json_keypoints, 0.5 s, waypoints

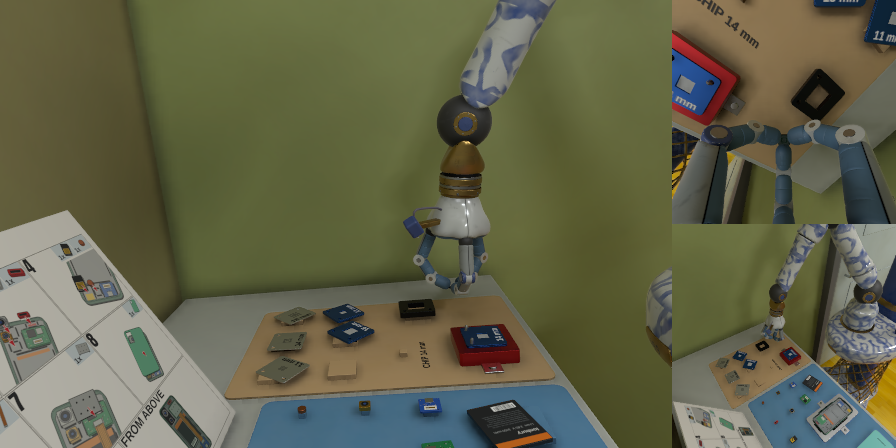R 436 -152 847, 11 -4 -99, 26 -96 7, 10, tips 0 -13 133, 11 7 133, -12 7 132. Camera 442 579 1126, 22 -95 -21, -97 -20 -11
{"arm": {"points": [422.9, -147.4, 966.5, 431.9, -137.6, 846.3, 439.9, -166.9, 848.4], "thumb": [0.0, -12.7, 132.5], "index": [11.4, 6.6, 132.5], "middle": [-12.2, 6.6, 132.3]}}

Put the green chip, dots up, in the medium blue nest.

{"arm": {"points": [404.5, -117.8, 976.8, 420.8, -118.5, 857.5, 435.1, -131.9, 861.2], "thumb": [0.0, -11.5, 131.6], "index": [8.3, 4.9, 130.5], "middle": [-9.5, 4.9, 130.3]}}
